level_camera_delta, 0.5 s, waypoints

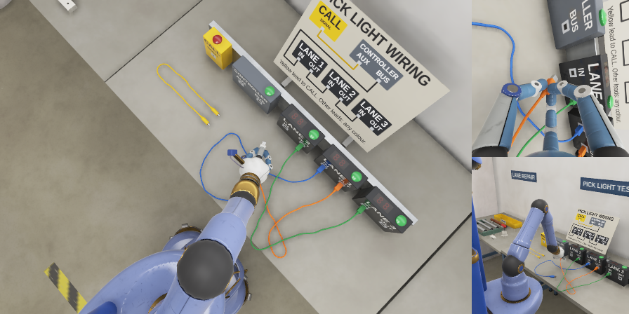R 73 1060 207, 26 66 71, 93 -37 1, 6, tips 0 -14 145, 3 2 140, -12 9 146. Base. Camera 1143, -1 98 17, 100 1 0

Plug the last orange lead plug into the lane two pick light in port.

R529514528501543498494t500516492i498498499m514481487 B500500500
